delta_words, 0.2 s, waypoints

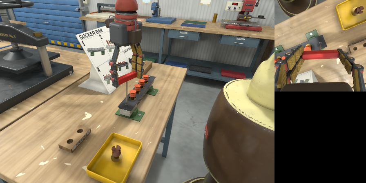R -30 263 516, 0 100 0, -68 0 -73, 88. Camera 445, 1 53 85, 100 -2 0

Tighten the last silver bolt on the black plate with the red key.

R up 1 ccw 9 close 12
